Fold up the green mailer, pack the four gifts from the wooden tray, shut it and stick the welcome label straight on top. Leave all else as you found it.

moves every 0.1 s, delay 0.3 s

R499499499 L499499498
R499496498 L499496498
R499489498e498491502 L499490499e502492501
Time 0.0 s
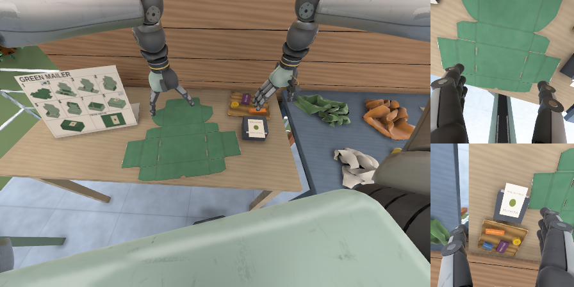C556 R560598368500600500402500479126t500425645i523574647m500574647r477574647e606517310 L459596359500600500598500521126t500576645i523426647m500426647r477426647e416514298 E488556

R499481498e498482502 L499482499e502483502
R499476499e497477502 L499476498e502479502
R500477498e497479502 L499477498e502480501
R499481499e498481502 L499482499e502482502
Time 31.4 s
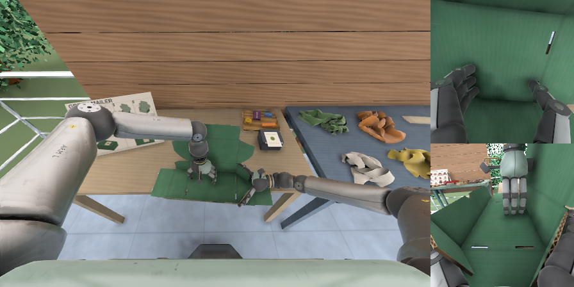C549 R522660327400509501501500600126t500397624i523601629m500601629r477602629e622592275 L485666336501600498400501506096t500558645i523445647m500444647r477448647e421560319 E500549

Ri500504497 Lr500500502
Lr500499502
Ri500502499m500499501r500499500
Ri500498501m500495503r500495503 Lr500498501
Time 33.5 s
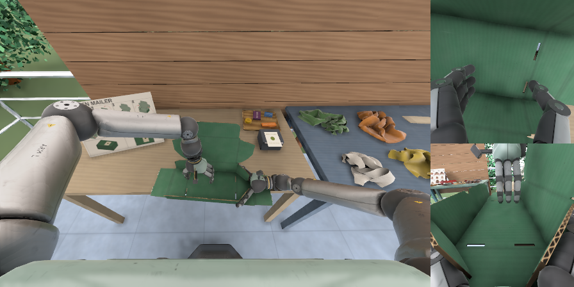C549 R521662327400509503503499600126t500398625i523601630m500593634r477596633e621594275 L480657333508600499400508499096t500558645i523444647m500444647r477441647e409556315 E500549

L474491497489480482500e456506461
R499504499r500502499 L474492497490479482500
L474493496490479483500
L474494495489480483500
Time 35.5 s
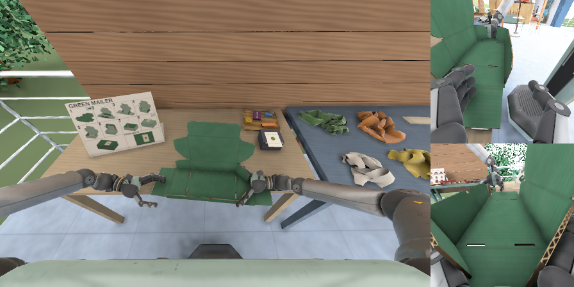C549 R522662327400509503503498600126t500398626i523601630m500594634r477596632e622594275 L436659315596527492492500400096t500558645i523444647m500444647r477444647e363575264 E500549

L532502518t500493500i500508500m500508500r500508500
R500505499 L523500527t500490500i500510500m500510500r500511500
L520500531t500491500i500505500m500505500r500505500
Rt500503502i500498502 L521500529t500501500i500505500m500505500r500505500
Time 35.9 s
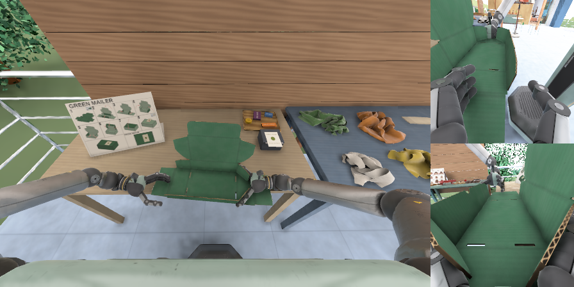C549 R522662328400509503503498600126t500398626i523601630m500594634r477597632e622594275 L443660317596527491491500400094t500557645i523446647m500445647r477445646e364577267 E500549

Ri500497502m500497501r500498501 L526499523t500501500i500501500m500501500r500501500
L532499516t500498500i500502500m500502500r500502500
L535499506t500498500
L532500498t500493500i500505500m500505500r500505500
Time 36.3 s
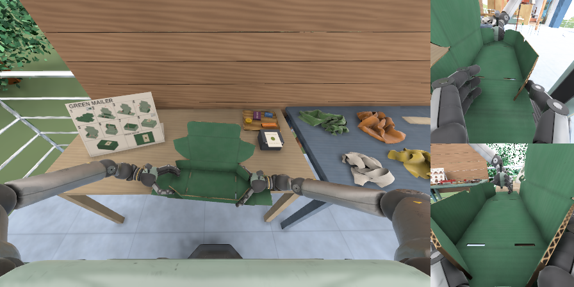C549 R522662328401510503503498600126t500399626i523601630m500594634r477596633e622594275 L452660329596527491490500400080t500550645i523454647m500453647r477454646e371582276 E500549

Rm500501500 L512500496t500492500i500505500m500506500r500505500
L488499497t500491500i500505500r500505500
L465499500500501501500t500498500i500498500m500498500r500498500
Rt500503503m500498502 L452499504500504500500m500497500
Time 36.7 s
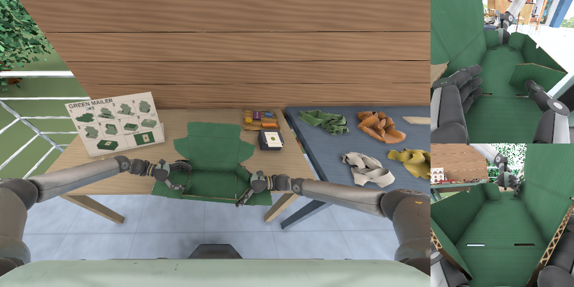C549 R522662328401510504504498600126t500399626i523599631m500591635r477595633e622594275 L466660333596527491490500400077t500550645i523456647m500455647r477456646e375586280 E500549

L449499509500508500500
L454500514500512500500e523484539
R500504499 L467499522500513500500e536489547
L481499527500513500500e548501546
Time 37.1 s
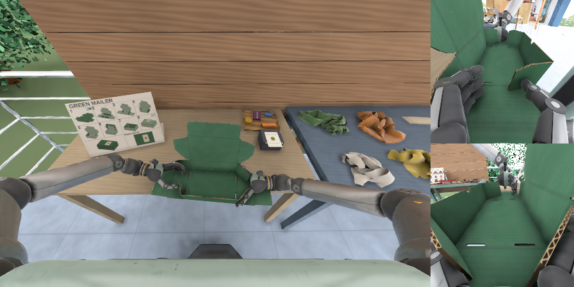C549 R522662328401510503503498600126t500399626i523600631m500593634r477596633e622594275 L454660333595528488488500401069t500544645i523458647m500457647r477458647e374583280 E500549

L489499529500513500500e556513540
L501498525500512500500
L515498518500510500500
L521499502500506500500
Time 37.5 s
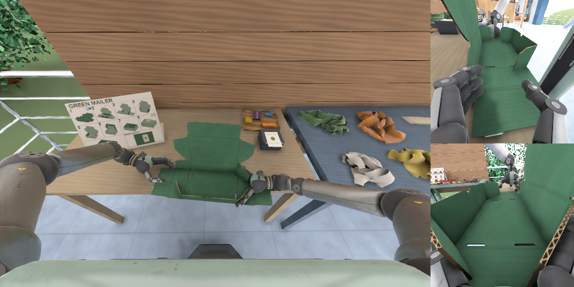C549 R522662327401510503503498600126t500399626i523599631m500593634r477596633e622594275 L438660341592527472471500404071t500545645i523456647m500456647r477456646e387579297 E500549

L520500486
L515499476
L512499473
Rr500498502 L514500474500496500500
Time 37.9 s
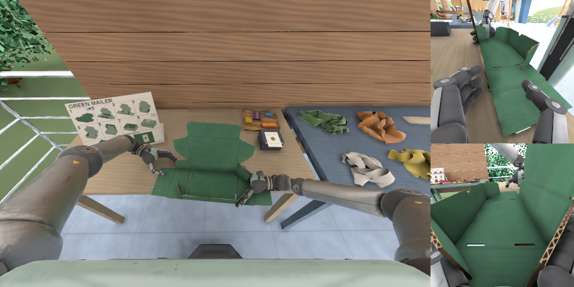C549 R521662327401509503503498600126t500399626i523599631m500593634r477595633e622594275 L442660348587527459457500410071t500545645i523456647m500456647r477456646e404585305 E500549

L518500476500491500500
L522501478500484500500i500501500
L525501482500478501500
L528499488500481501500
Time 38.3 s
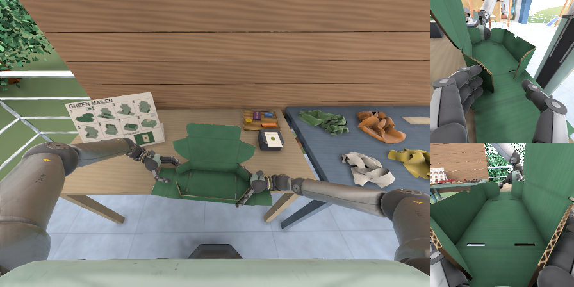C549 R522663327401510503503498600126t500399626i523599631m500593635r477596633e622594275 L449660338588527461460500408071t500545645i523455646m500456647r477456646e391578301 E500549

Ri500501500m500498501r500497502 L534498493501488500500
L541499496501495500500i500501500
L543500497500498500500t500501500
Ri500498501 L539500497e510509508
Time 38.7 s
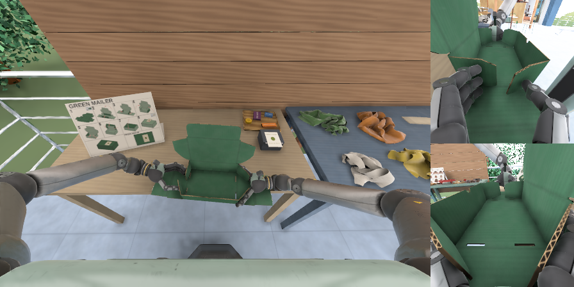C549 R522663327401510503503498600126t500399626i523599631m500593635r477596633e622594275 L458661331595528484483499401071t500545645i523455646m500456647r477456646e375583281 E500549

L531500496
L513499498
L494500500i500500501
L472499503
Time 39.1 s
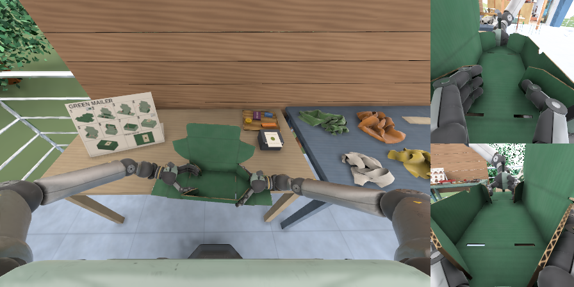C549 R522662328401510503503498600126t500399626i523600631m500592635r477595633e622594275 L476660330596527491490500400071t500545645i523457646m500456647r477456646e377588281 E500549

L455499504i500499500
L446499505i500499500
L447498504
Ri500501500r500497502 L465497503
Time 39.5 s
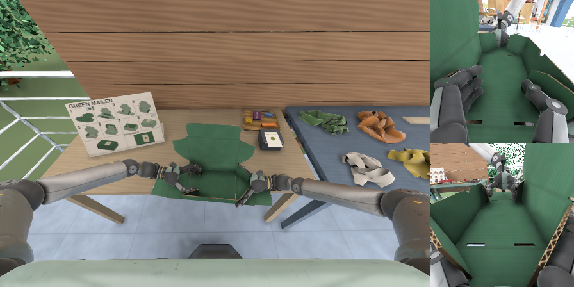C549 R522662328401510503503498600126t500399626i523599631m500592635r477595633e622594275 L475660330596528491491500400071t500545645i523457647m500456647r477456646e376587280 E500549

L486499501
hold
hold
Ri500498501 L501499500
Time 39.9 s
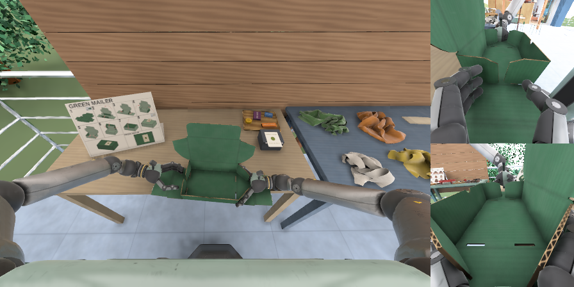C549 R522662328401510503503498600126t500399626i523599631m500592635r477595633e622594275 L454659332596528491491500400072t500546645i523456647m500456647r477456646e372582277 E500549

hold
hold
hold
hold
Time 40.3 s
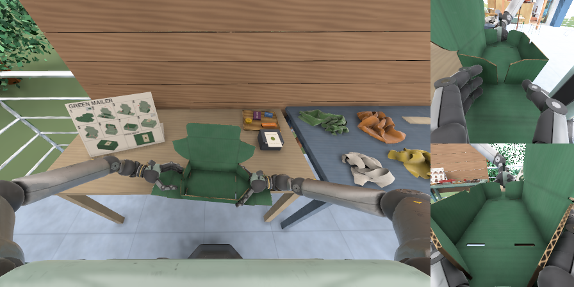C549 R522662328401510503503498600126t500399626i523599631m500592635r477595633e622594275 L454659332596528491491500400072t500546645i523456647m500456647r477456646e372582278 E500549

L489496489512499500500t500497500i500502500m500503500r500503500
L477494479524497500500t500494500i500506500m500506500r500506500
L470493473529497499500t500490500i500509500m500510500r500510500e474480459
L471493474530497499500t500489500i500511500m500511500r500511500
L473494475529497499500t500495500i500502500m500502500r500502500
L475498474528498500500t500484497i500508498m500508499r500508499
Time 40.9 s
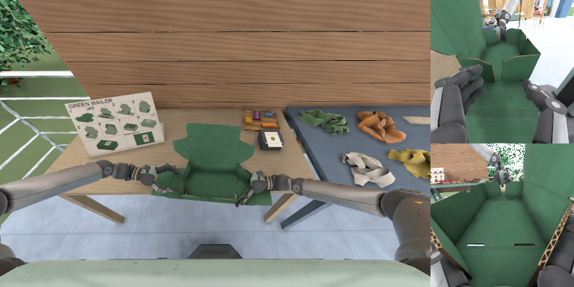C549 R522662327401510504503498600126t500399626i523599631m500592635r477595634e622594275 L449658328596529498492517402068t500544645i523458647m500459647r477459646e366580270 E500549

L477505470529499501500t500498500i500503500m500502500r500502500
L481513466529500501500t500497500i500503500
L484519464528501501500t500503501m500500501r500500501
R500505499 L486521464528502502500
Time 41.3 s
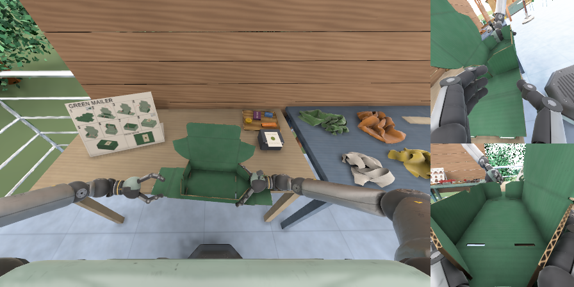C549 R522662328401510503503498600126t500399626i523599631m500592635r477595634e622594275 L437656317596526513496558419050t500534645i523466647m500467646r477467646e359572255 E500549

L489525467528502503500m500501500r500501500
L493529474526502503500
L499538485522503504500
L506545496519503504500
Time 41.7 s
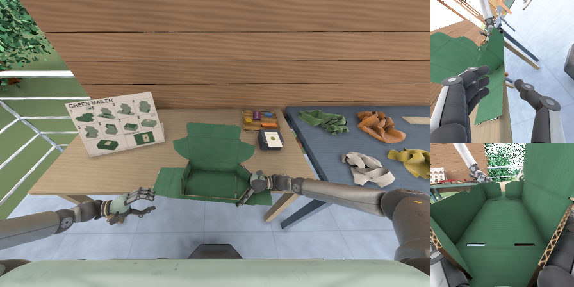C549 R522662328401510503503498600126t500399626i523599631m500592635r477595634e622594276 L430662304595521521494584446045t500531645i523469647m500469647r477469647e357573248 E500549

L509542507516502504500
L509534516512502503500
L507518527506501502500
L505501533
